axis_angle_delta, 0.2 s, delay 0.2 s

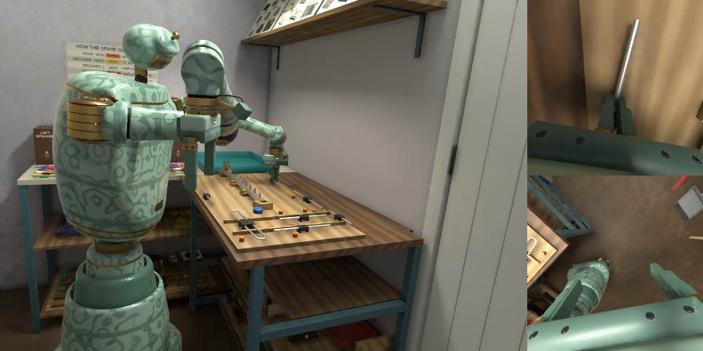R 412 -390 271, 0 0 -100, 0 -100 0, 110. L 476 577 39, 0 -1 -100, -95 -31 0, 6. Base. Camera 614 -1061 440, -11 97 -23, 99 13 6

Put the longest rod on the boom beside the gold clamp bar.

right position: 0.0 0.0 0.0
left position: -1.0 0.0 7.0; rotation: 0.01 -0.03 -1.00 7.1; gripper: 0.0
base: 0.0 0.0 0.0
